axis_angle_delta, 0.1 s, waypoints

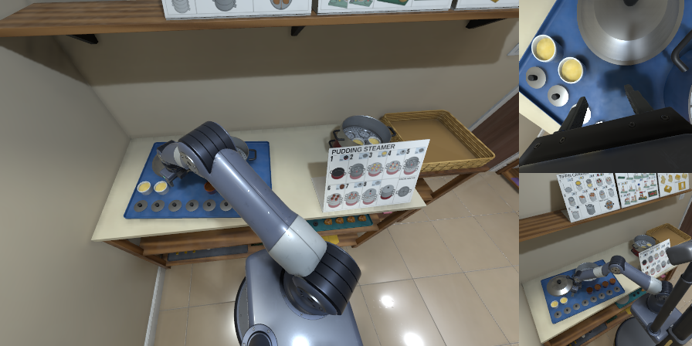R 536 464 871, 19 23 -96, 77 -64 0, 70. Base. Head -6 54. Camera 14 148 1592, 58 -6 -81, -10 -99 0

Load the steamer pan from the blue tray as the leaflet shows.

position: -0.2 1.8 -0.5; rotation: 0.16 0.00 0.99 2.2
base: 0.0 0.0 0.0
head: 0.8 0.0
